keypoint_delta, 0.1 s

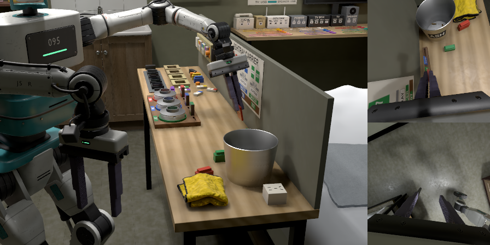R -176 478 753, 0 100 0, -93 0 37, 70. L 183 472 1347, 26 92 -30, -95 20 -23, 5. Base. Camera 606, 0 36 93, 100 0 0

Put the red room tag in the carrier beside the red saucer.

R500500500500500500500500500 L482500550496500501488503498 B500500500
